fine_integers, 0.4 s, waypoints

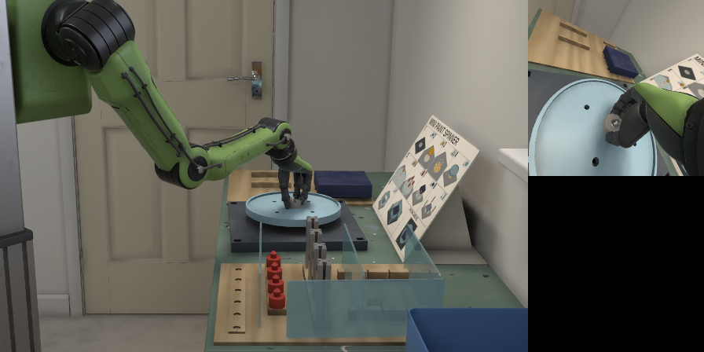R 663 -123 77, 2 -2 -100, 99 11 1, 30, tips 15 23 124, 24 68 126, 6 68 125, -11 43 55. Base. Camera -683 -1265 627, 71 65 -27, 68 -73 1
66307,-12349,7698,20850,23180,-24,3035,1469,2279,12439,2379,6808,12559,624,6821,12510,-1063,4333,5537,0,0,0

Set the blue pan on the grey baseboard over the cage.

66261,-12364,7603,20851,23203,-33,3706,1446,1846,12468,2338,7182,12573,614,7204,12524,-1061,4337,5530,-2,0,-5
